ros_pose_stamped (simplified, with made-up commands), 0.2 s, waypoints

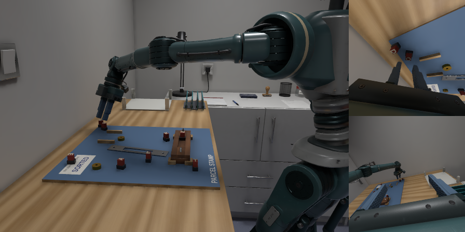R 400 -3 318, 49 87 -7, 87 -49 -4, 110. L 534 583 68, -10 40 -91, -95 -31 -3, 30. Base. Camera -451 830 363, 83 -48 -29, -50 -87 1
right_pose: {position: {x: 0.3997, y: -0.0026, z: 0.3177}, orientation: {x: -0.639, y: -0.355, z: -0.582, w: 0.356}}
right_gripper: {position: 0.1100}
left_pose: {position: {x: 0.5338, y: 0.5832, z: 0.0678}, orientation: {x: -0.794, y: 0.571, z: 0.158, w: 0.135}}
left_gripper: {position: 0.0298}
base: {forward: 0.0000, left: 0.0000, turn_left: 0.000}

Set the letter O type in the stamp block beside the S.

right_pose: {position: {x: 0.3996, y: -0.0025, z: 0.3177}, orientation: {x: -0.639, y: -0.355, z: -0.582, w: 0.356}}
left_pose: {position: {x: 0.5343, y: 0.5839, z: 0.0679}, orientation: {x: -0.762, y: 0.615, z: 0.142, w: 0.147}}
base: {forward: 0.0000, left: -0.0002, turn_left: 0.000}
